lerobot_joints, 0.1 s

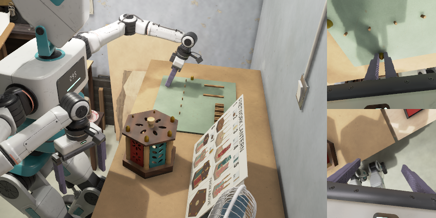R joints 99 74 -74 129 -72 107 -91, 319 -299 148, 0 0 -100, -50 -87 0, 128. L joints 100 73 -106 77 96 -104 7, 369 530 30, -34 -2 -94, 6 -100 -1, 15. Torso joints 266. Base. Camera 735 -1008 948, -20 80 -56, 96 27 4
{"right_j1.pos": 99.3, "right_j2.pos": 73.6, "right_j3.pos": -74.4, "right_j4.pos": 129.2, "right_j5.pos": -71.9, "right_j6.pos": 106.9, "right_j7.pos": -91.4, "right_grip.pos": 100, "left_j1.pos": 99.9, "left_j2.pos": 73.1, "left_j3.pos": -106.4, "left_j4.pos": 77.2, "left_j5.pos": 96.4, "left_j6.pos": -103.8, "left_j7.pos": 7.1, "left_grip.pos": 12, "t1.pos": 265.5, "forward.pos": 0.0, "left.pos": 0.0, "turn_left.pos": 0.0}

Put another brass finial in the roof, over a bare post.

{"right_j1.pos": 99.3, "right_j2.pos": 73.6, "right_j3.pos": -74.4, "right_j4.pos": 129.2, "right_j5.pos": -72.0, "right_j6.pos": 106.9, "right_j7.pos": -91.4, "right_grip.pos": 100, "left_j1.pos": 102.4, "left_j2.pos": 72.8, "left_j3.pos": -104.3, "left_j4.pos": 78.6, "left_j5.pos": 96.8, "left_j6.pos": -108.0, "left_j7.pos": 9.2, "left_grip.pos": 0, "t1.pos": 265.6, "forward.pos": 0.0, "left.pos": 0.0, "turn_left.pos": 0.0}
